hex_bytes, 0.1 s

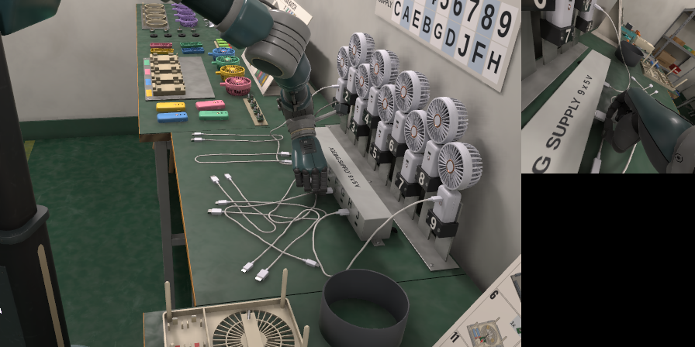R 168 659 1037, 19 98 -9, 9 -11 -99, 0, tips 17 40 106, 19 54 108, 7 44 71, -10 41 63, -21 40 56. Base. Camera 1470, 2 51 86, 100 -4 0

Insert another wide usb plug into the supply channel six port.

825801806800800800FFF800800800800800800800800800800800800800800800800800800
